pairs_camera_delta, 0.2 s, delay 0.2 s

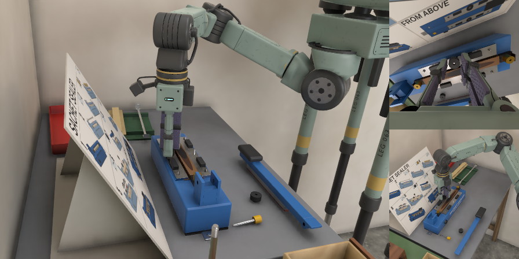R -57 34 782, -7 92 40, 4 -40 92, 29. Base. Camera 1201, 7 -91 -40

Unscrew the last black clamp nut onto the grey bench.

position x=+0 y=+0 z=+0 rotation rx=-3.4 ry=+48.7 rz=+21.5
